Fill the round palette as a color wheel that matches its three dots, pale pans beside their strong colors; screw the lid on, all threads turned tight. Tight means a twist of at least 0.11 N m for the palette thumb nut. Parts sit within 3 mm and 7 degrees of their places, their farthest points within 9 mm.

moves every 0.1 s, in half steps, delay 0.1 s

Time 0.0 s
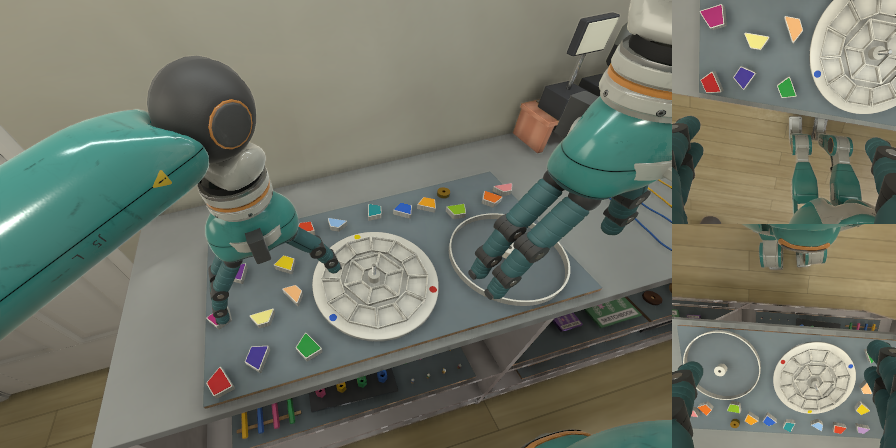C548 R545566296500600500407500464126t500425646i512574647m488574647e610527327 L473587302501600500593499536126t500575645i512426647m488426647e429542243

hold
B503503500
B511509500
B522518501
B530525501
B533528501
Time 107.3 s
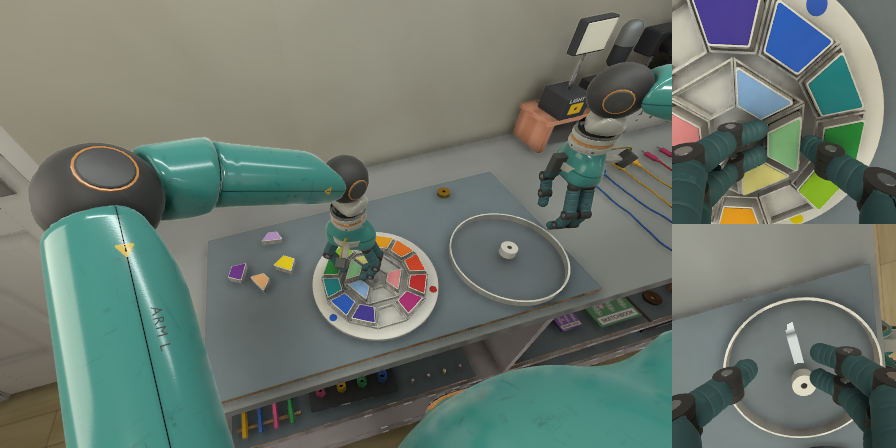C548 R593620357501600499502499400042t500470646i512529647m488529647e653556314 L496636342501600500404501528025t500522645i512479646m488479646e445543298

L498462499t500504500i500495501m500494501
L486474499502492501500t500505500m500494500
L464492499500478500500i500496500
L431504500500458500500m500499500
L400510499500438500500
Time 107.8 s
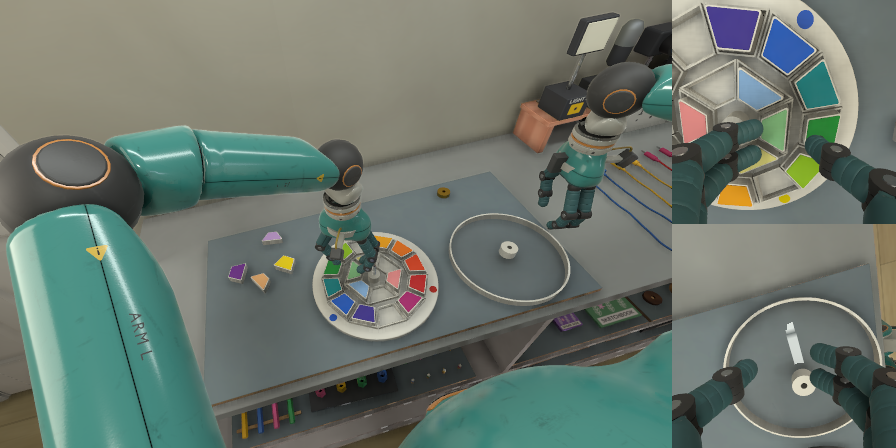C548 R593620357501600499502499400042t500470646i512529647m488529647e653556314 L491630342501600500401501517035t500526645i512475647m488473647e440540294

L378512498500426500500e444494457
L369516497500420500500
L371516498500420500500
L381518498497426500500
L410514499499444502500
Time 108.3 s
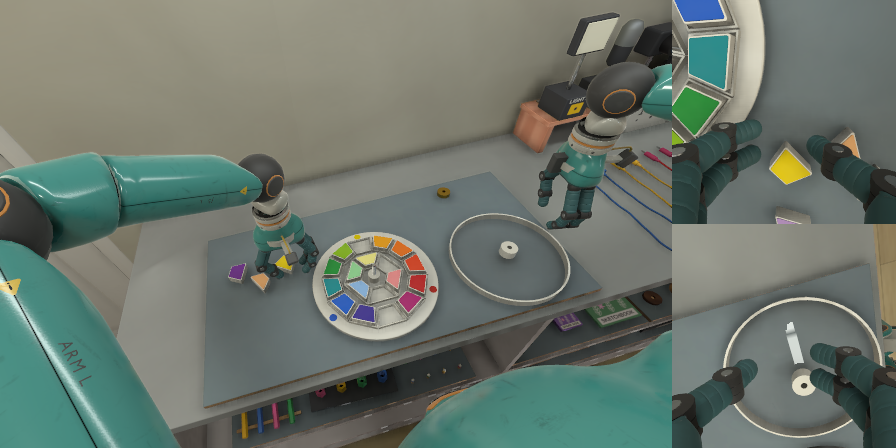C548 R592620357501600499502499400042t500470646i512529647m488529647e653556314 L455634342501600500417501444035t500527645i512474646m488474647e425541282

L440510498499464502500
L470504501500482500500
L490502500500494500500
hold
hold
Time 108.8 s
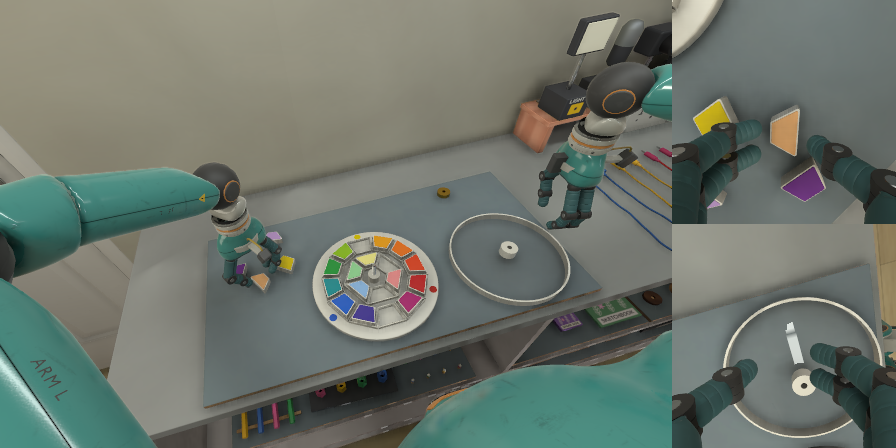C548 R593620357501600499502499400042t500470646i512529647m488529647e653556314 L447636342501600500428501430035t500527645i512474646m488474647e422542280

hold
hold
L502508501502500501500
L503516500
L501522498
L500522500t500497500i500503500m500503499
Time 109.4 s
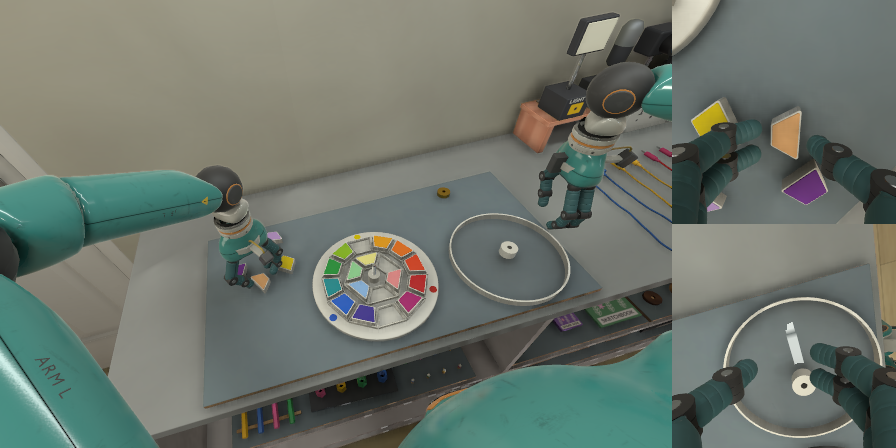C548 R593620357501600499502499400042t500470646i512529647m488529647e653556314 L447638342500600501428501431035t500527645i512474646m488474647e422543281

L499516502i500502500
L500508500i500503500m500504500
L500504500t500496500i500505500m500504500
Lt500496500m500504500
Lt500496500i500505500m500505500
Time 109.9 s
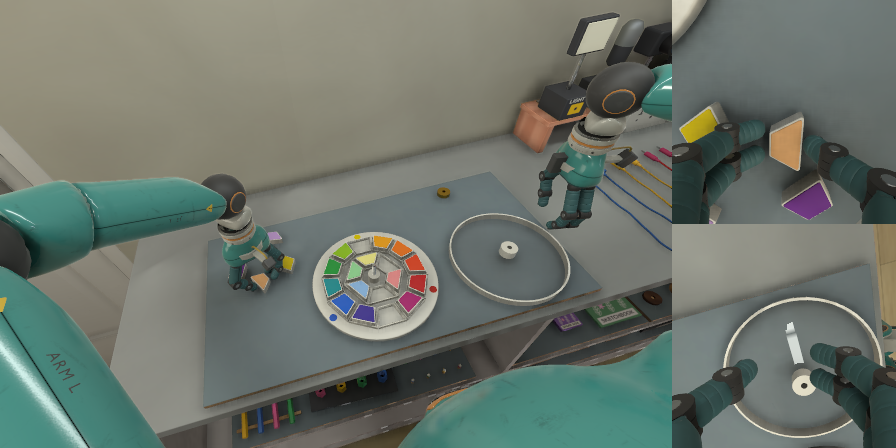C548 R593620357501600499502499400042t500470646i512529647m488529647e653556314 L447641342500600501428501431027t500523645i512479646m488478646e422544282

Lt500496500i500505500m500505500
Lt500501500i500499500m500501500
Lt500497499i500502499m500501499
Lt500494497i500504498m500504498
Lt500491497i500507498m500506498
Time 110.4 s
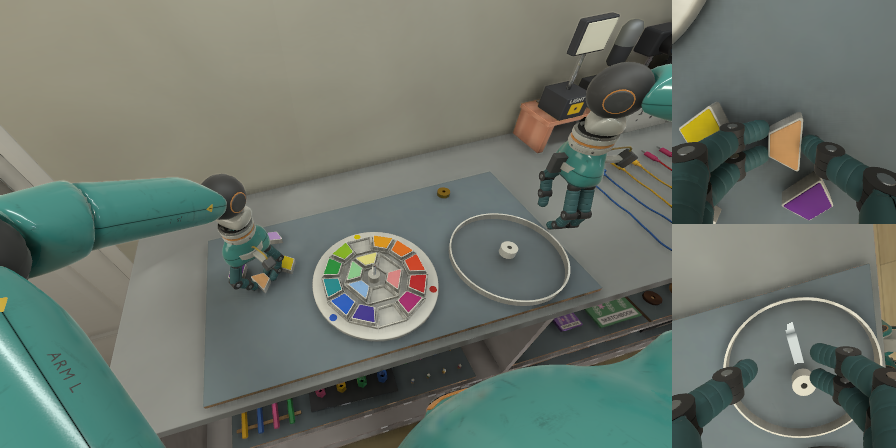C548 R593620357501600499502499400042t500470646i512529647m488529647e653556314 L447641342500600501428501431023t500521645i512481646m488481646e422544282

L500498500
L503494500
L507482500500510500500
L517470500500524500500
L535458503500548500500
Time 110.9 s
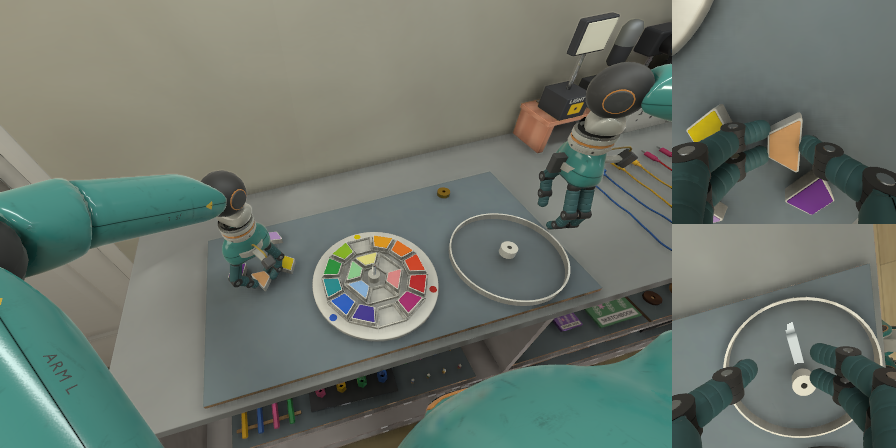C548 R592620357501600499502499400042t500470646i512529647m488529647e653556314 L449638342500600501423501437021t500520645i512481646m488481646e423542281

L554448504500572500500
L564446507500586500500e523480509
L568450505500594500500e523484512
L570460506500596500500
L568472505499596502500
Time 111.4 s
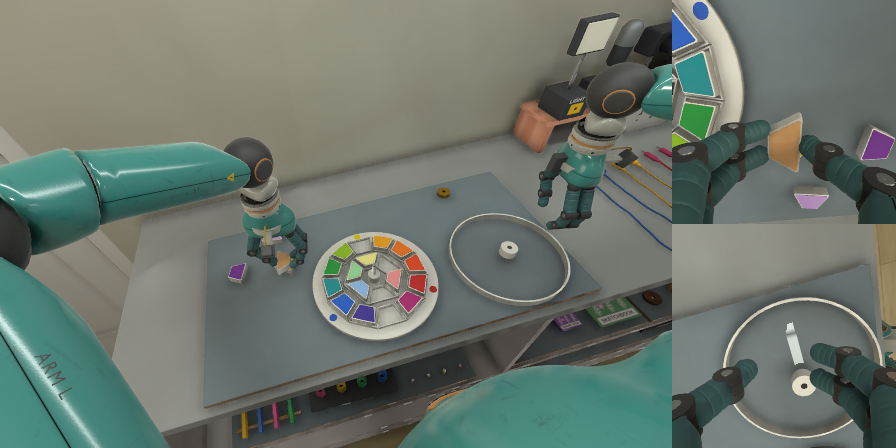C548 R593620357501600499502499400042t500470646i512529647m488529647e653556314 L466624343501600501400501510021t500520645i512481646m488481646e427539284

L570486506499596502500
L570496506500598500500
L570500506498598499500
L570500506500596500500e533514533
L570500509501596498500e537508531
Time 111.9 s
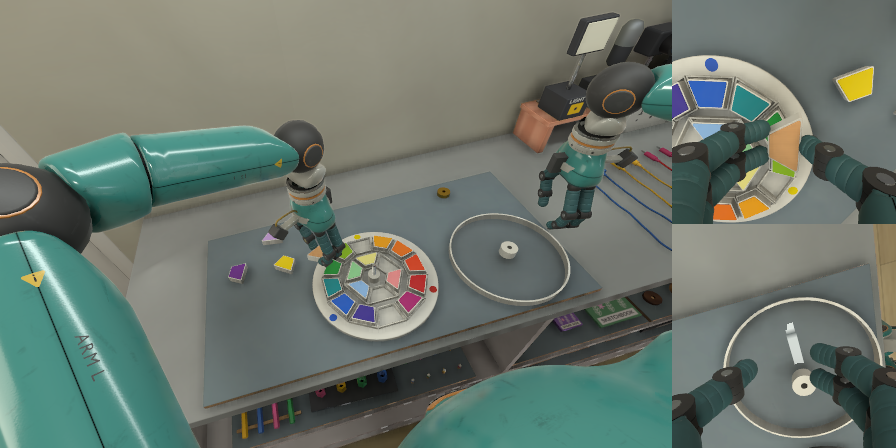C548 R592620357501600499502499400042t500470646i512529647m488529647e653556314 L484623344500600500446500584021t500520645i512481646m488481646e435542292

L570500506500596500500e537512531
L570500506500596500500
L570500506500596500500
L570500506500596500500
L567502506501594498500
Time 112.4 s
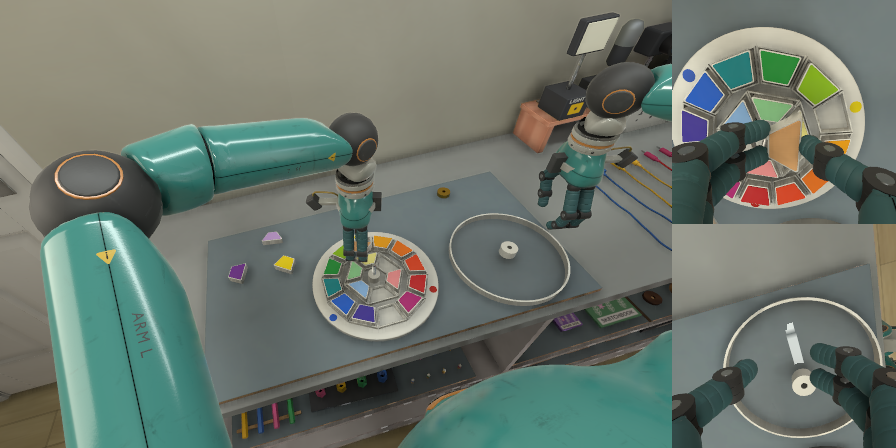C548 R593620357501600499502499400042t500470646i512529647m488529647e653556314 L505623345500600500540500592021t500520645i512481646m488481646e446547301

L556516504501580498500
L544530504500560500500
L525536503500536500500
L510530503500516500500
L503518500
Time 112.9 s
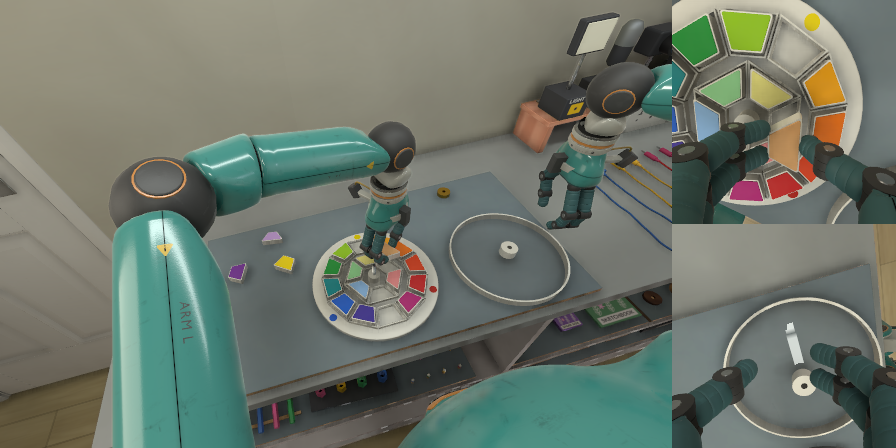C548 R593620357501600499502499400042t500470646i512529647m488529647e653556314 L513630346500600499572500569021t500520645i512481646m488481646e452554306

hold
hold
hold
L498506499e501494498
L500512497
L500522497
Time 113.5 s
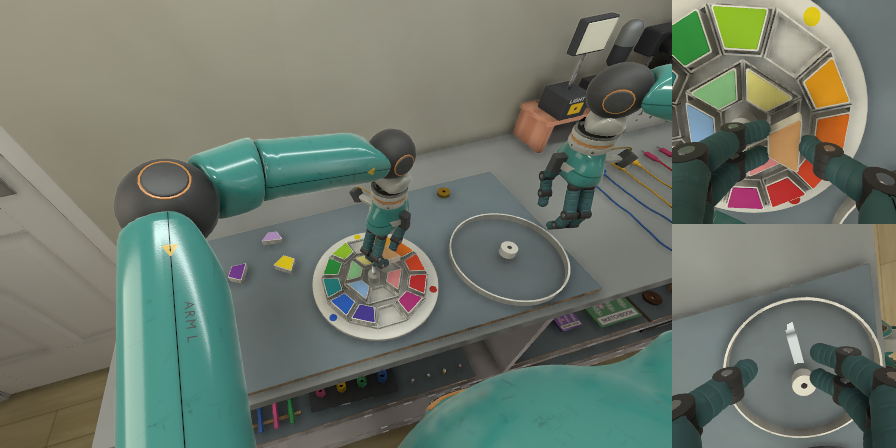C548 R593620357501600499502499400042t500470646i512529647m488529647e653556314 L513632346500600500572500570021t500520645i512481646m488481646e453554306

L498528499
L500526500
L500520500
L500514500
L502510501
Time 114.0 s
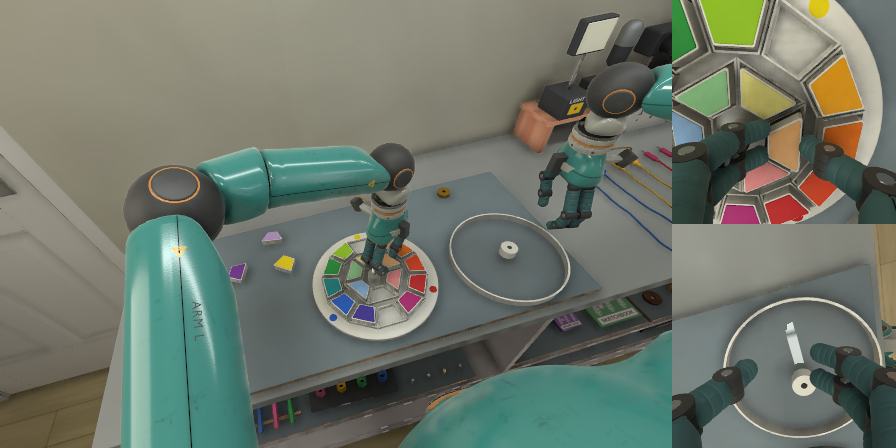C548 R593620357501600499502499400042t500470646i512529647m488529647e653556314 L513637346500600500572500570021t500520645i512481646m488481646e453557307

hold
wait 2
Lt500497499i500503499m500503499
Lt500501500i500501500m500501500
L500496500i500499500m500499500
L500484500t500501500i500499500m500499500
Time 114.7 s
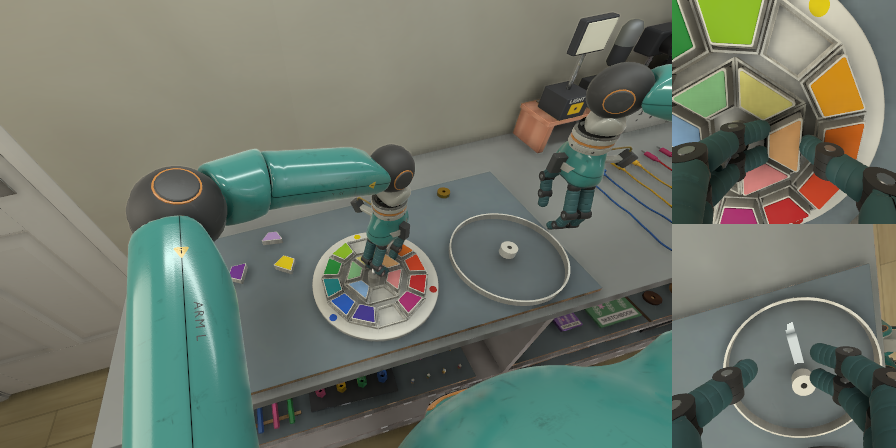C548 R593620357501600499502499400042t500470646i512529647m488529647e653556314 L513637346500600500572500570023t500521645i512481646m488481646e453557307

L499462502
L499436502
L486434502500498500500t500508500i500491500m500491500
L463460503500492500500t500509500
L432484505500486500500t500507500
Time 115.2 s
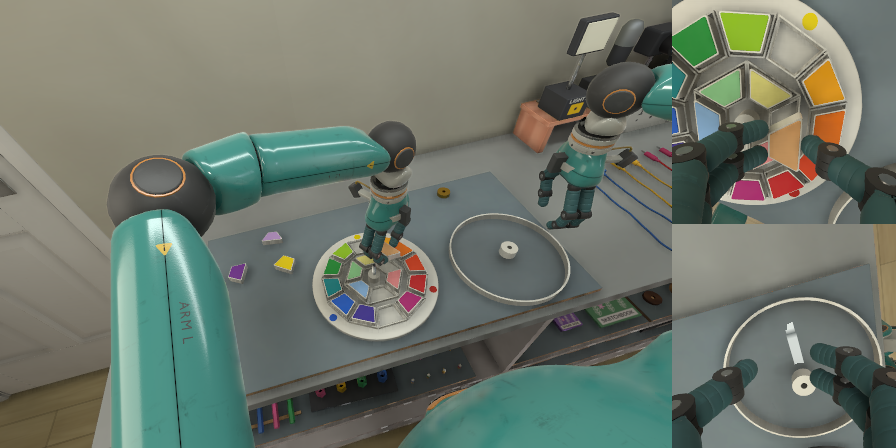C548 R593620357501600499502499400042t500470646i512529647m488529647e653556314 L511625346500600500571500571032t500525645i512476646m488476646e450551304

L400496509500480500500
L377506513500476500500e423502459
L369516511500474500500e427504457
L369526511500474500500
L370536512499474502500
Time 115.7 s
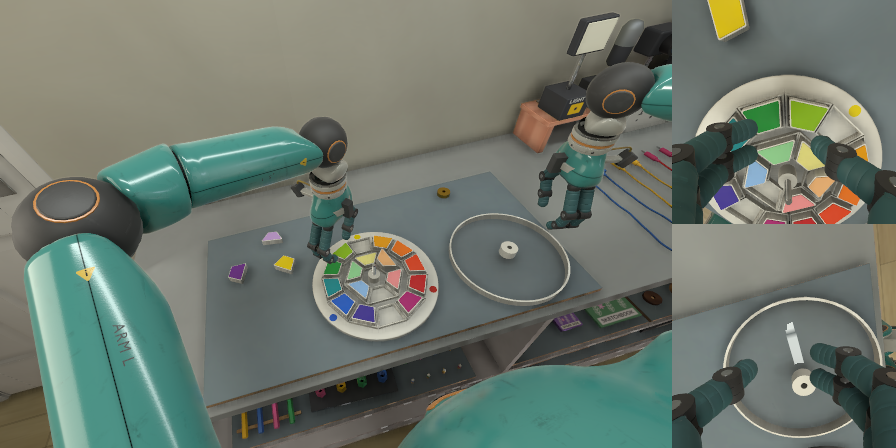C548 R593620357501600499502499400042t500470646i512529647m488529647e653556314 L482626349501600500555499583042t500530645i512471647m488471646e431552294

L387542512499476502500
L417538509502482501500
L449528505502490501500
L477516501
L494506501
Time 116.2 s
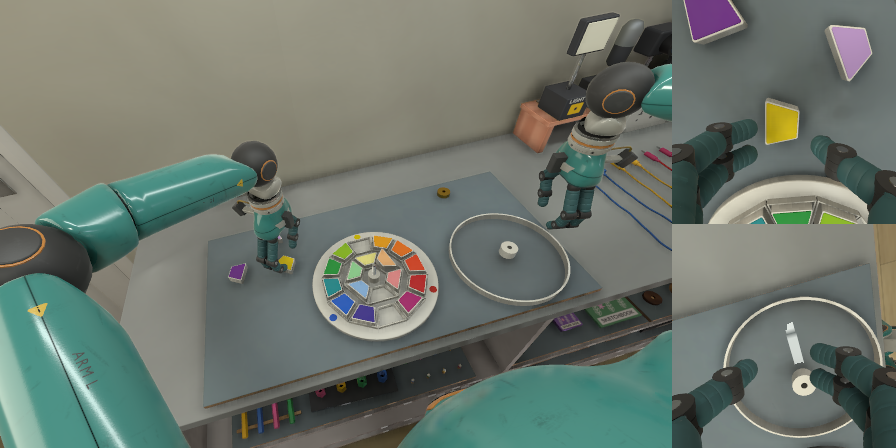C548 R593620357501600499502499400042t500470646i512529647m488529647e653556314 L459635352500600500541500591042t500530645i512471647m488471646e422558289

L500502500
hold
hold
hold
L502508501498498499500
L502516501
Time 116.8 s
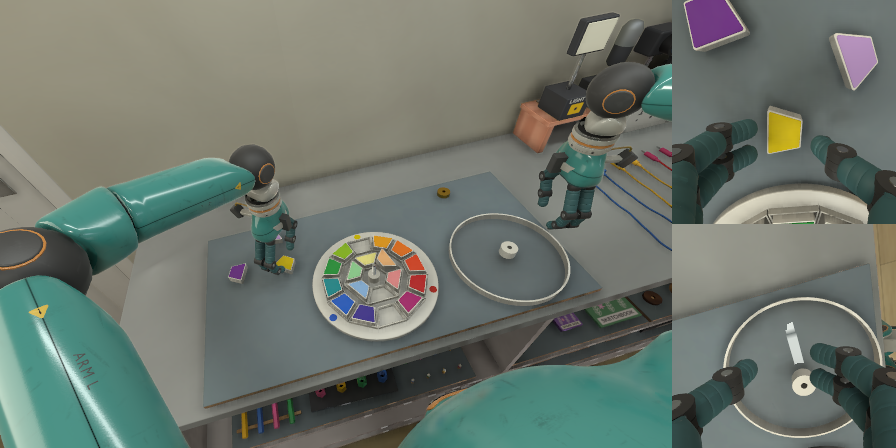C548 R593620357501600499502499400042t500470646i512529647m488529647e653556314 L459636352500600500541500591042t500530645i512471647m488471646e423558289

L500522500
L500522500t500497500i500503500m500503500
L500516500t500498500i500502500m500502500
L500510500i500503500m500503500
Lt500496500i500505500m500504500
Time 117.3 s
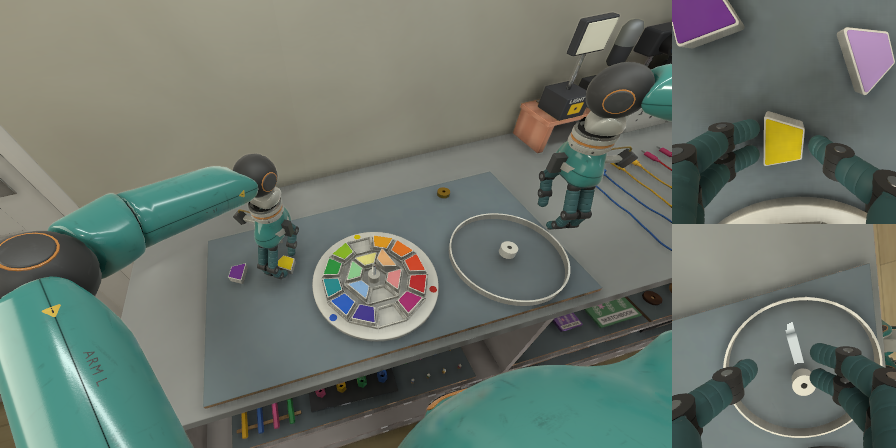C548 R593620357501600499502499400042t500470646i512529647m488529647e653556314 L459641352501600500540500592037t500528645i512474646m488474646e423561290

Lm500504500
Lt500496500i500505500m500504500
Lt500496500i500505500m500504500
Lt500499500i500505500m500504500
Lt500501500i500501500m500499500
Lt500497499i500502499m500502499
Lt500493498i500504498m500504499
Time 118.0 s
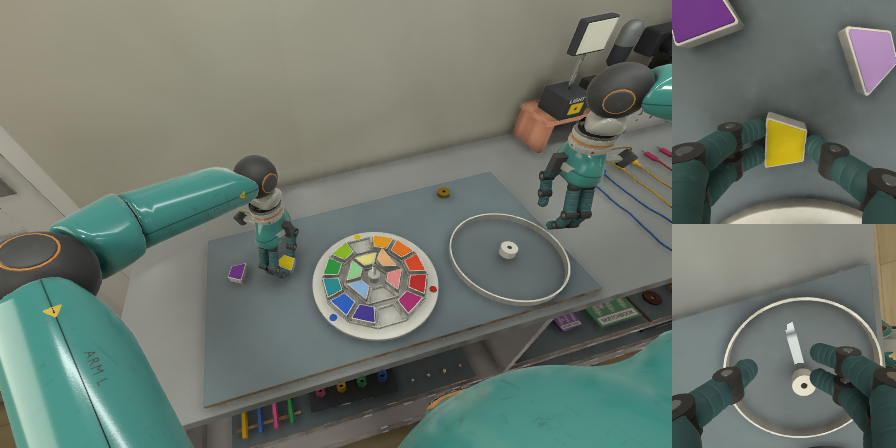C548 R593620357501600499502499400042t500470646i512529647m488529647e653556314 L459641352501600500540500592030t500525645i512478647m488478646e423561290

Lt500490497i500506498m500506498
L500500500500502500500
L504498501500506500500t500492498i500506498
L509492501500516500500m500506499
L524482505500538500500
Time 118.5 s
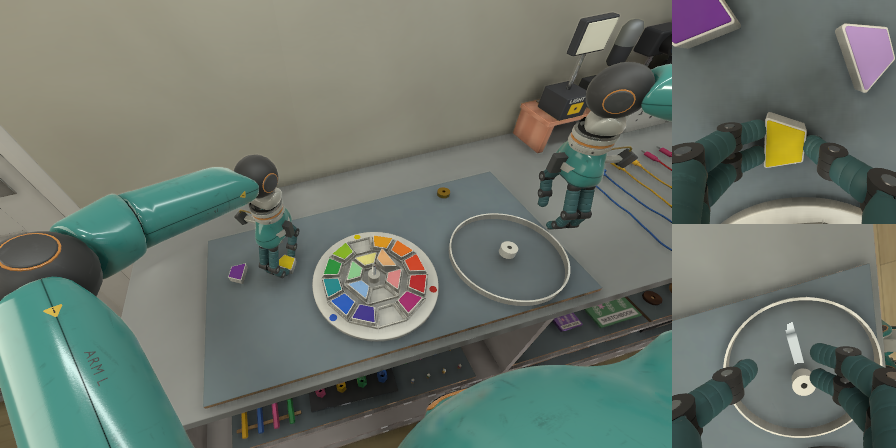C548 R593620357501600499502499400042t500470646i512529647m488529647e653556314 L460640352501600500548500587028t500523645i512479646m488478646e423561290

L536472509500562500500e519488514
L547466510500582500500e526486519
L555464513500592500500
L558472512500598500500
L558480512500600500500
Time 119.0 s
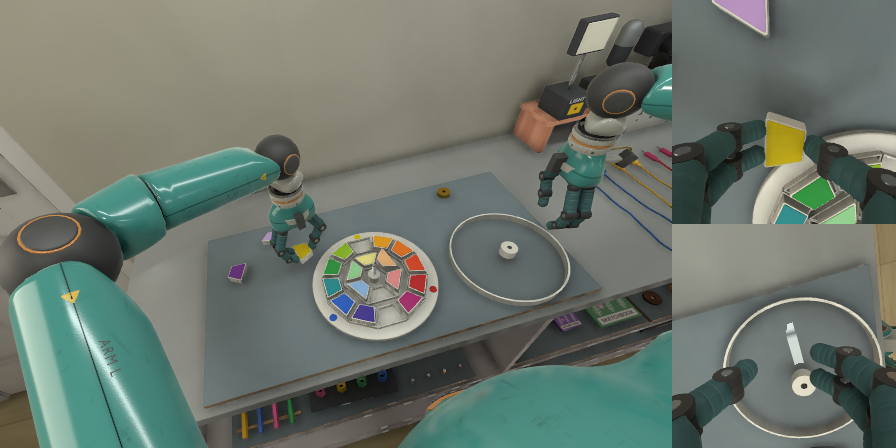C548 R593620357501600499502499400042t500470646i512529647m488529647e653556314 L472632355500600500594500535028t500524645i512479646m488478646e429559295

L556492511500598500500
L558498512500598500500e532508523
L558500512500600500500e537510527
L558500512500600500500e537510524
L556502511500598500500e537510524
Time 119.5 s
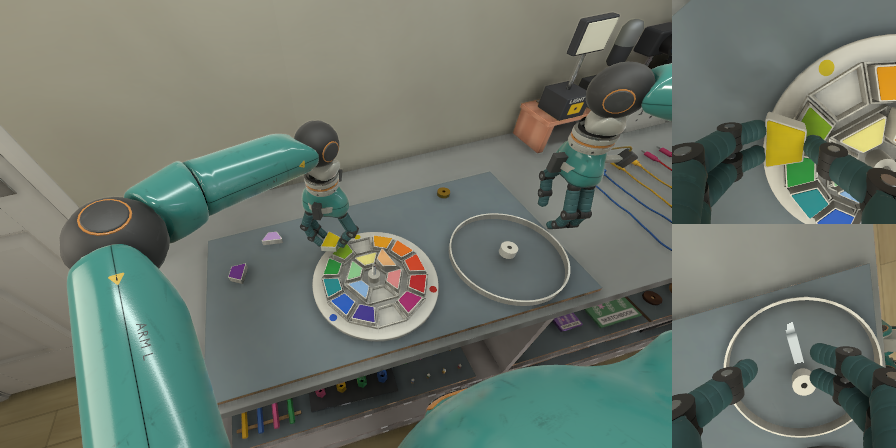C548 R593620357501600499502499400042t500470646i512529647m488529647e653556314 L488631358500600500584500446028t500524645i512479646m488478646e439561302

L556500511501598498500
L552502510501588498500
L543508509500574500500
L527508507500550500500
L515506503500526500500
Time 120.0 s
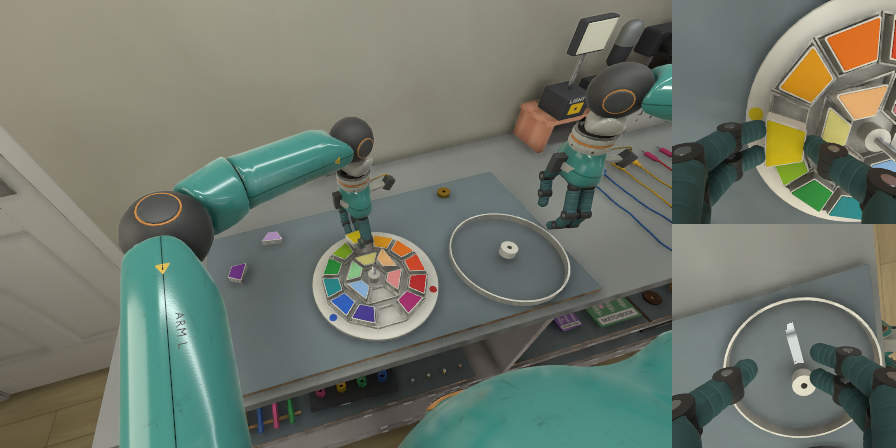C548 R593620357501600499502499400042t500470646i512529647m488529647e653556314 L500632360500600500526500403028t500524645i512479646m488478646e448565307

L504504501500510500500
hold
hold
hold
L500506500500496500500
L500514500500494500500
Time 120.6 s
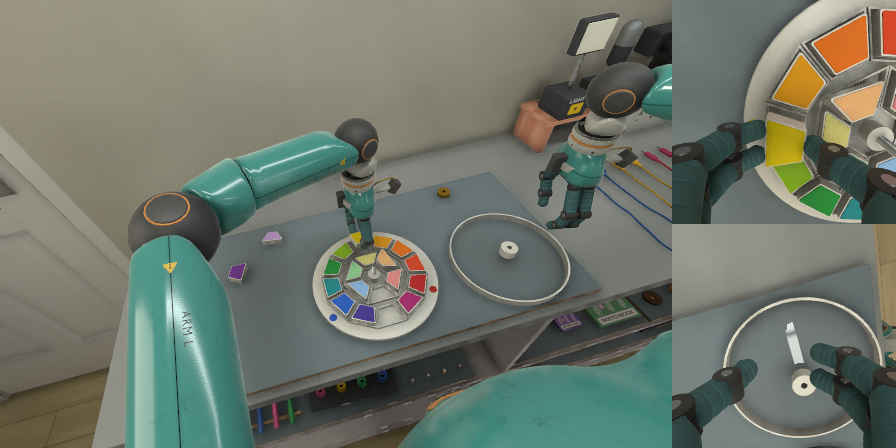C548 R593620357501600499502499400042t500470646i512529647m488529647e653556314 L501633360500600500524500403028t500524645i512479646m488478646e448566307

L500520500
L497520500
L499514502
L500508500
L500504500
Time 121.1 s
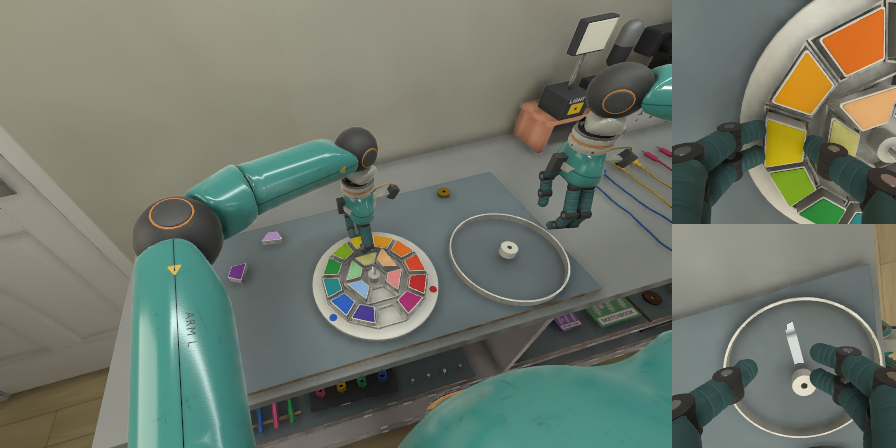C548 R593620357501600499502499400042t500470646i512529647m488529647e653556314 L501637360500600500526500403028t500524645i512479646m488479646e448568308

hold
hold
hold
Lt500496499i500503499m500503499
Lt500501500i500501500m500501500
Lt500502500i500498500m500498500
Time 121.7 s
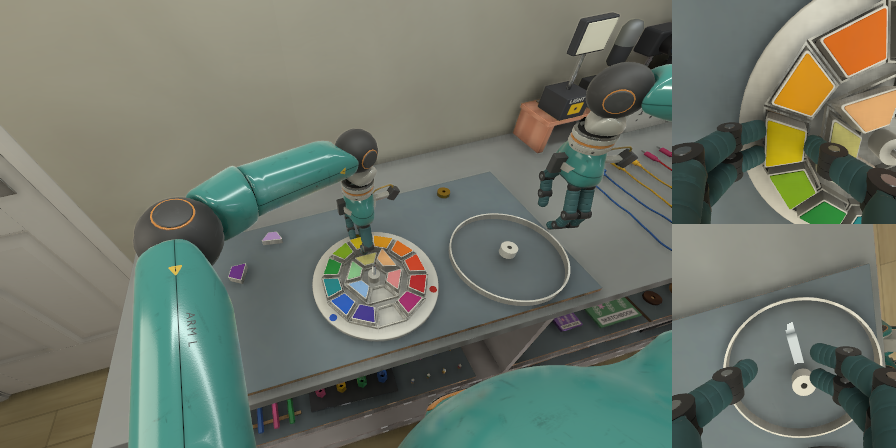C548 R593620357501600499502499400042t500470646i512529647m488529647e653556314 L501638360500600500526500403029t500525645i512479646m488478647e448568308

Lt500502500i500498500m500498500
Li500498500m500498500
hold
L500498500
L500496500
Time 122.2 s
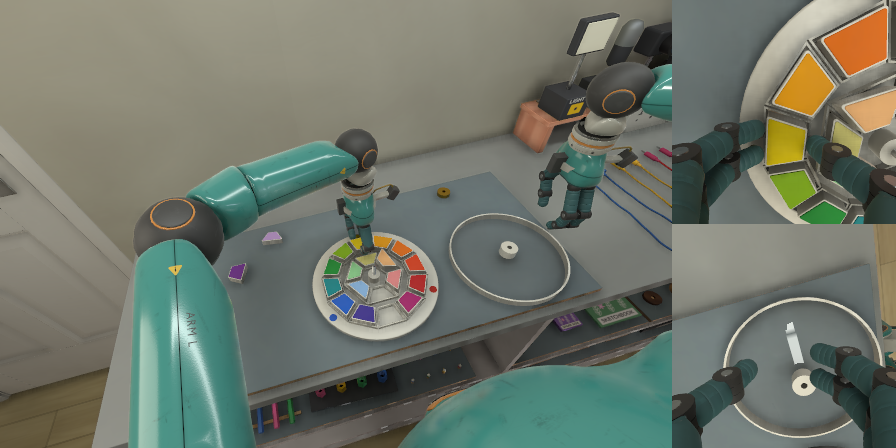C548 R593620357501600499502499400042t500470646i512529647m488529647e653556314 L501638360500600500526500403033t500526645i512477646m488476647e448568308

L501488498t500499500i500499500m500498500
L501478498i500498500
L510472490500504500500t500500501
L523470475500508500500t500501500
L539476456500512500500t500504500i500496500m500496500
